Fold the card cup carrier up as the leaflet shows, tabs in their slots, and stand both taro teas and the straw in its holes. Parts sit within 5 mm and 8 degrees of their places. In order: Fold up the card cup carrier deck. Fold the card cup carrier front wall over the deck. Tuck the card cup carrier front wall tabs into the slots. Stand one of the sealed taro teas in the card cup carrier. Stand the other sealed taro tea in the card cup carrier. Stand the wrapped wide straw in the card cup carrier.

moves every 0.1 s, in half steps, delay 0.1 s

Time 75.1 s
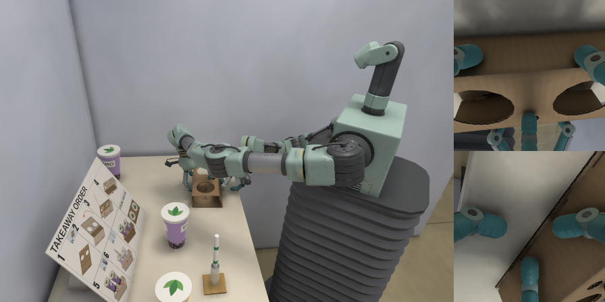C532 R511715522464593498407464495045t500470632i526516633m474515633e593679554 L480703520527596512447504585093t500554647i548472647m453473647e505634456

R497498500
Rm501504500 L509506501500500497500t500497500
Ri499502499
Lm500502500
Ri499501500 Lt500498500
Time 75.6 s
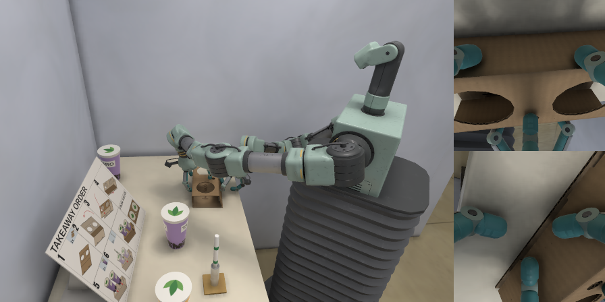C532 R511715523464593498407464495045t500470632i526516632m474515633e593679554 L480703520528595512447505585094t500554647i548472646m451473647e505635457

Rm500504500
hold
Lt500499500m501501500
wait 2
R497496500m500504501 L510502500i498500501
L510500500t500499500m501500500
R496496499
R496494499 L510498500t500499500i498500500m501500500
hold
Lt500499500i497499500m501499500
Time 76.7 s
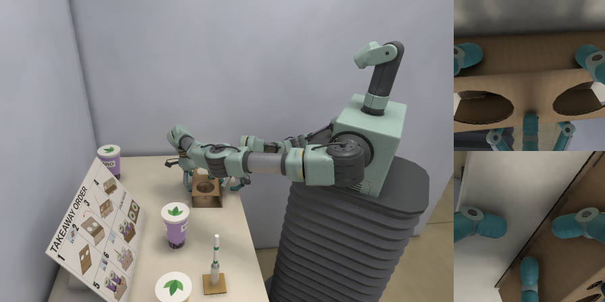C532 R511715523464593498407464495044t500470632i526515633m474515632e593679554 L480703520528595512447505584095t500555647i549473647m452474647e505635456

L510500500
hold
Lt500499500i497499499m502498500
Rm499504501
R500496500
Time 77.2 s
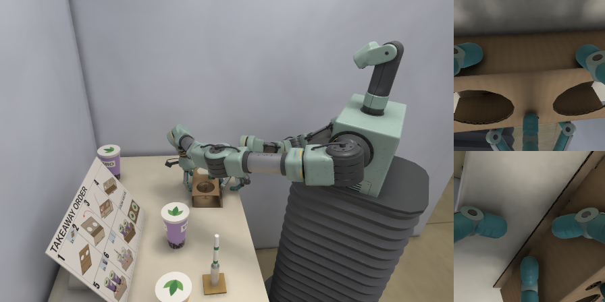C532 R511715523464593498407464495044t500470632i526515633m474515633e593678554 L480703520528595512447505584095t500555646i549473646m452473646e505635456

L510500500500504500500i496498500m502498500
R502496501
Ri500501500 L512500501
L513500499500502497500
L513500499
hold
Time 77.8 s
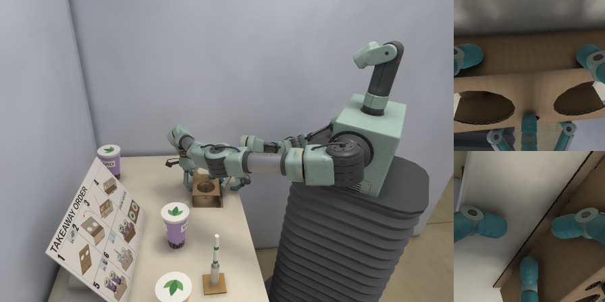C532 R511715523464593498407464495044t500470632i526515632m474515633e593679554 L481703520529595512447506585095t500556646i548473646m452472646e505635456

L510500500i496498500
R498496499i501502501
Rm500505501 Lm501500501
Li496497501
Lm501501501
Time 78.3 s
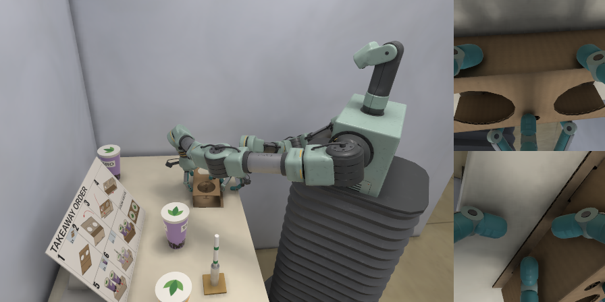C532 R511715523464593498407464495044t500470632i526515633m474515633e593679554 L481703520529595512447506585095t500556646i548473646m453471647e505635456

R498494499 Lm501501500
Lt500498501
hold
L509504501500502497500i497497500
R499496502 L510506500501500496500
L512506501m501502500
R500496500i501502500 L513504499501500496500t500498500i497498499
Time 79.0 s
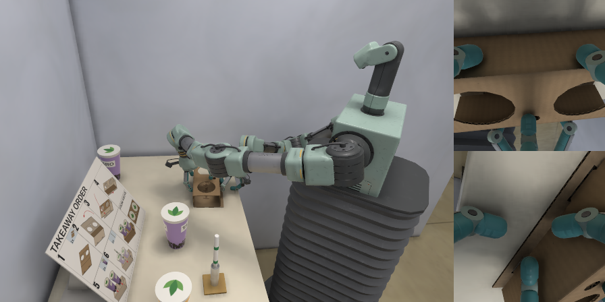C532 R511715523464593498407464495044t500470632i526515633m474515633e593678554 L481703520530595512448506585095t500556647i548472647m452471647e505635457

Rm499504500 L514504500
hold
Lm501502500
Lt500497499
Lm501503500
hold
L513502502t500496500i497498501
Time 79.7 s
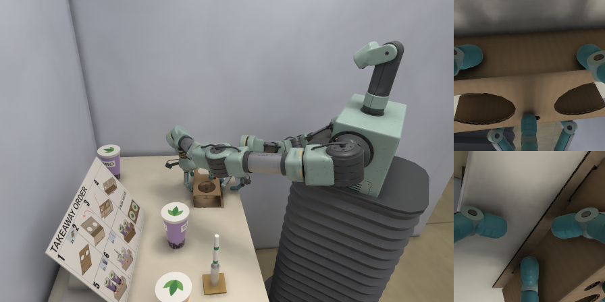C532 R511715523464593498407464495044t500470632i526515632m474515632e593679554 L481703520532594512448507585095t500556646i548472646m452472646e505635457

hold
R500494500
Ri501503501 Lt500496501
R499492502 L512500501500500497500
R497492500500498500500
hold
Lt500496500
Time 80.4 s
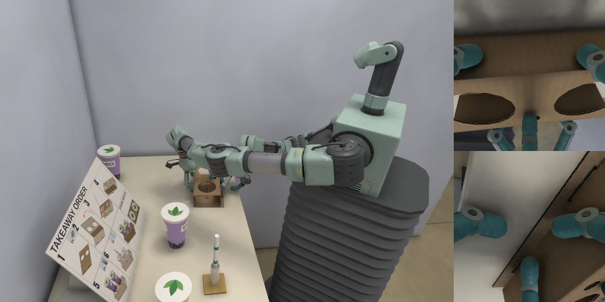C532 R511714523464593498407464494044t500470632i526515633m474515632e593678555 L482703520532594512447507585095t500556647i548472647m452473646e506635458

L510500500
R498494499m498504501 Lm502502501
L510500500501502498500t500496500
hold
Li496498500
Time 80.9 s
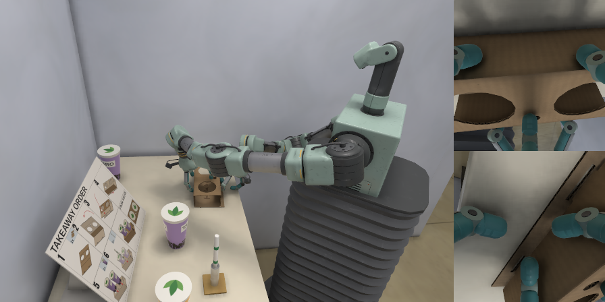C532 R511714523464593497407464494044t500470632i526515633m474515632e593678555 L482703520533594512447507585095t500555647i548472647m452473647e506635458

L512500501
L512502501
R497496500 L512506501m503502500
L512510501499500502500t500496500
R497498500 L510510500499500509500
R500498500 L510512500498500513500m503502500
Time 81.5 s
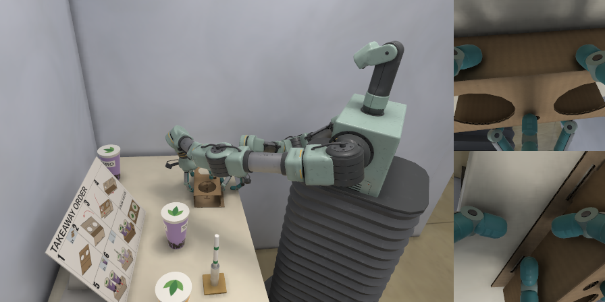C532 R511714523464593498407464494044t500470632i526515633m474515632e593678555 L482703520532594512447507585095t500555647i548472647m451472647e506635458

R502498501 L508512499499502516500i497499500
R504498501i501504500m498505501 L507512500499502516500
R506496502 L504514498500500514500i497500500m505503501
R507496500 L503516500498500513500t500498500
Rm499503501 Li498501500m507504502
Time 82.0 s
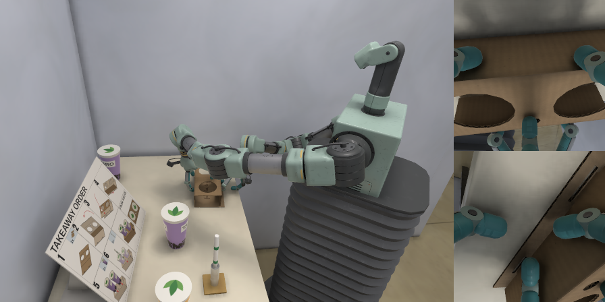C532 R512714523464593498407464494047t500470632i527517633m473517633e594679555 L482703520526596512447504585095t500553647i546471647m449471645e504635454

Ri500501500 L504516498i499501500
Ri500499500m500500501 Lt500501500i501501500m509505503
Lt500502500i502501500m510506503
Ri500498500m501499500 Lt500503500
Ri499498500m501499499 Li502500500m511507503
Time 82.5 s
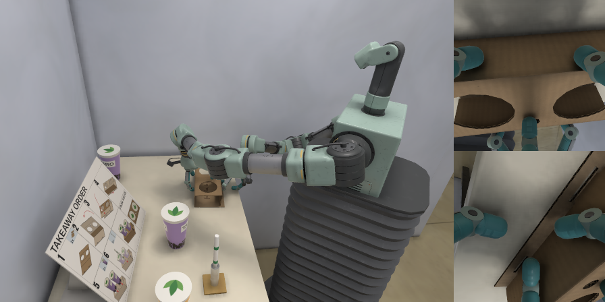C532 R513714523464593498407464494047t500470632i527517633m472518634e594679555 L482703520526596512447504585096t500554647i547472647m448470646e504635455

Rm501499499 Lm512507502
R503498500m501499499 L504514498m513507502
R504498501m501499499 L504510498m514508502
L504508498m515508502
Rm500499500 Lm514509501
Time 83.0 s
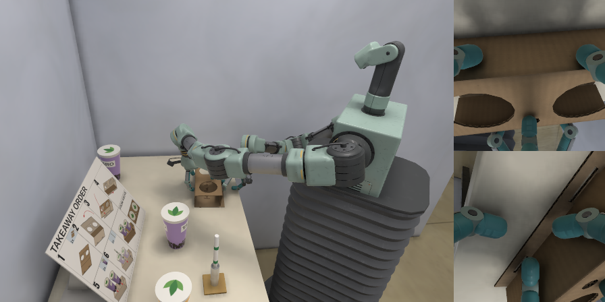C532 R513714523464593498407464494045t500470632i526516633m474516633e594679555 L482703520526596512448504585097t500555647i548472647m449471647e504635454

R504498501 L502508497m514508501
hold
Lm513508501
L502508497m513508500
Lt500499500
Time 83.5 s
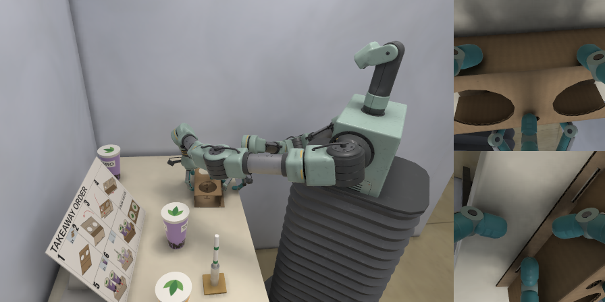C532 R513714523464593497407464494045t500470632i526516633m473516633e595679555 L482702520525596511447504585095t500556647i548472647m452472647e504635454

hold
L501512498
L501516498t500498500
L501520498
L501522498
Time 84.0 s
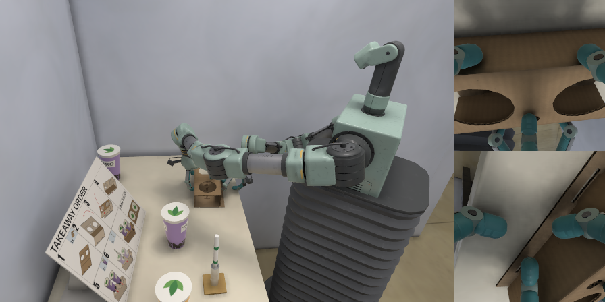C532 R513714523464593498407464494045t500470632i526516633m474516633e595679555 L482702520525596512447503585095t500556647i548473647m452472647e504635454

Lt500498500
Lm513509500
L502520497t500498500
hold
R500498500
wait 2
L505516496m514510501
L507512497
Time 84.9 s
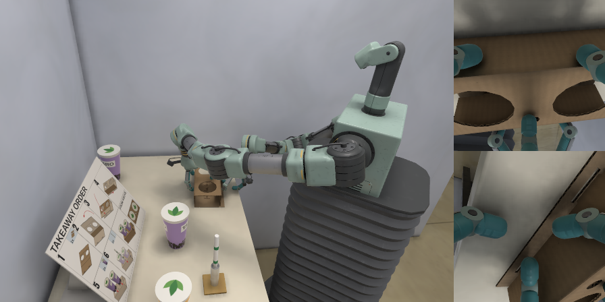C532 R513714523464593498407464494045t500470632i526516633m474516633e594679555 L482702520525596512447503585096t500555647i548472647m451471646e504635454

L507508497t500498500
L508506499e498500496
Le498496496
L507506497t500497500
L507504497
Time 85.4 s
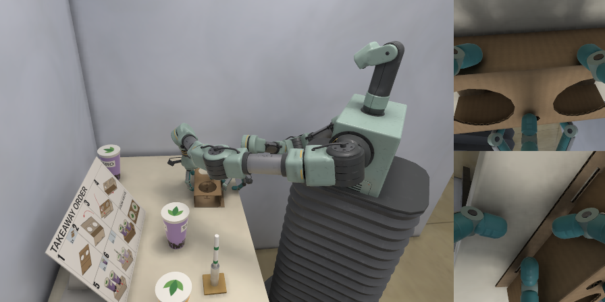C532 R513714523464593497407464494045t500470632i526516633m474516633e594679555 L482702520525596511447504585095t500556647i548473647m452472646e504634453

L506504499t500496500i499499500
hold
L503502500
Lt500495500i498499500
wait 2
Lt500495500
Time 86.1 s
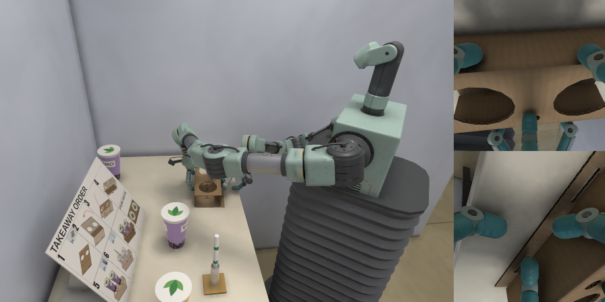C532 R513714523464593497407464494045t500470632i526516633m474516633e594679555 L483702520524596511447503585095t500556647i549473647m453473647e503633453

Lt500494500i498499500
R503498500 L504504498m512508500
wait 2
R503496500 Li497499500
Lm511507500
Lt500494500
Li497498500m511507500
Lm511507499
R503498500 L504504498500500503500
L502504497500500500500m510507499
L502504497500500497500
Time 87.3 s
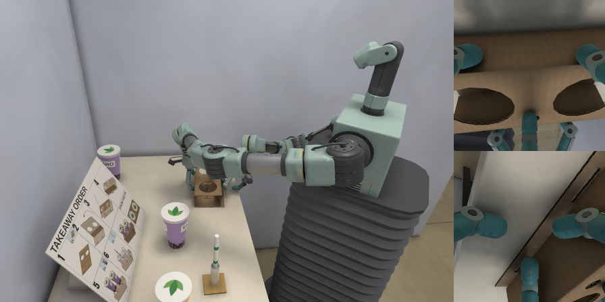C532 R513714523464593497407464494045t500470632i526516633m473515633e595679555 L483702520524596511447503585089t500553647i547471647m457476646e503634452

L501502498501500496500i498500500m506504500
L501502498501500496500m504502500
L501502498501500496500t500499500i499501500m503501501
L503500500501500496500m501500501
Lt500501500i500501500m500500501
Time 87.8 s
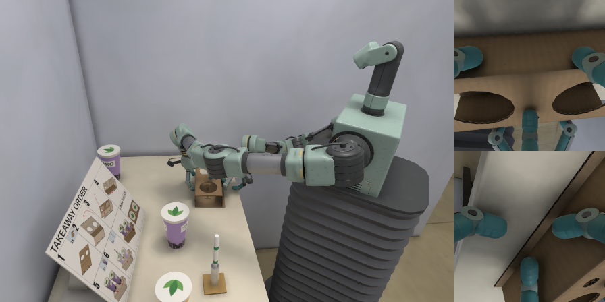C532 R513714523464593497407464494045t500470632i526516633m473515633e595679555 L482702520528595512447505585087t500552647i547472647m458476647e504634454

Lm499499500
Lt500502500i501500500m498498500
Li501500500m497497500
L504498498t500502500m496497500
Lt500502500m496497500
R507496500 L500496497t500509500i507497500m491495500
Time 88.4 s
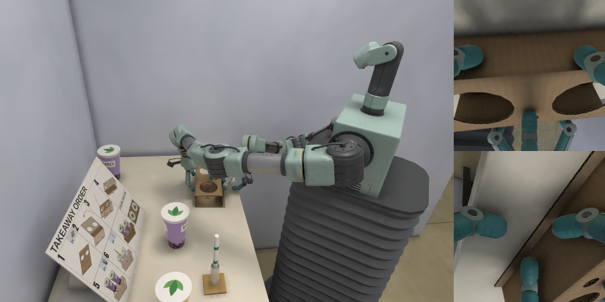C532 R513714523464593497407464494045t500470632i526516633m473515633e595679556 L482703520528595512447505585092t500554647i547472647m455474647e504634455

R514494500 L497496498
R526492501 L494494498
R538490502 L494490498
R551486504 L494482498
R561480504 L495472497499500502500
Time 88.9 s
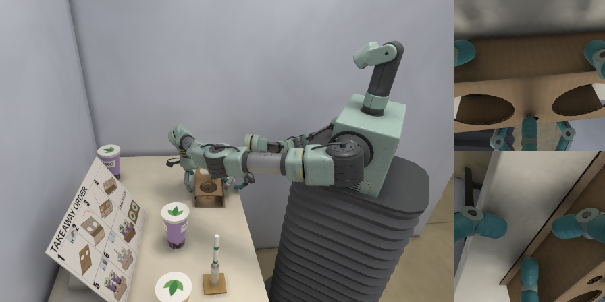C532 R517714524464593498407464494045t500470632i526516633m474515633e598680558 L481702520528595512447505585108t500562647i554469647m447469647e504634456

R555460505496500502500 L499450494500500510500
R545436505491498506500 L504426491500498522500
R529414511488496511500 L515408481502496533500
R518400513484494513500 L527400472500494539500
R511394515482492515500e503462548 L541400463502494543500
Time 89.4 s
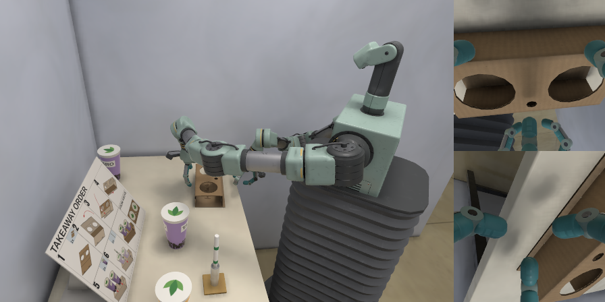C532 R525705525461592494408461495045t500470632i526516633m474515633e602679563 L480693519520597512446501584108t500563647i554469647m447469647e501628449

R507388517481492513500e498458548 L550404457501494544500
R505390518481492513500e496458544 L553412456502494543500
R502394518481494513500e495456543 L549420461500496542500
R500402514484494513500e494460537 L542430468500496539500
R499410512485494511500e494462530 L530440477500496534500
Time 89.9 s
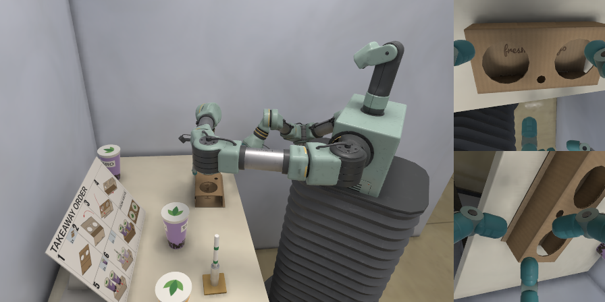C532 R526683528453586480413451496045t500470632i526516633m473515633e602669575 L488673511487598513445482582108t500563647i554469647m447469647e495612433

R501428506489494509500 L519456487501496527500
R500454503 L510474492
L505486496
hold
hold
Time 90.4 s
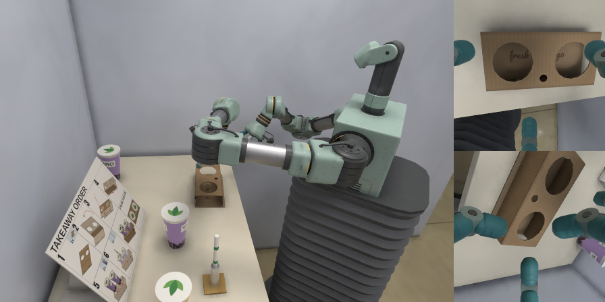C532 R526672529449582473415447497045t500470632i526516633m473515633e602665578 L491667509472595513447474581108t500563647i554469647m447469647e495607432

hold
hold
L495492472503500507500
L486488444505500513500
L473486413509500519500
R502498497 L467488397510500517500
